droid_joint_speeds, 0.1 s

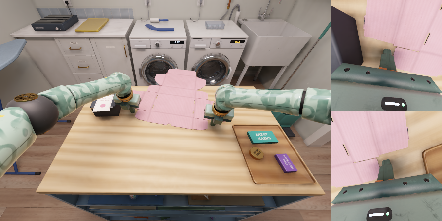R joints 85 34 -108 82 91 -70 87, 553 -225 14, 21 -5 -98, -21 -98 0, 0. L joints 79 16 -96 47 100 -71 42, 636 170 14, 20 -4 -98, -20 -98 0, 0. Torso joints 378. Base. Head 0 47. Camera 131 0 554, 68 0 -73, 0 -100 0

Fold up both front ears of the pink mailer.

[0.01, 0.01, 0.00, 0.02, -0.01, -0.01, 0.02, 1.00, 0.01, 0.02, -0.01, 0.04, -0.01, 0.00, 0.03, 1.00, -0.001, 0.000, 0.000, 0.00, 0.00, 0.00]
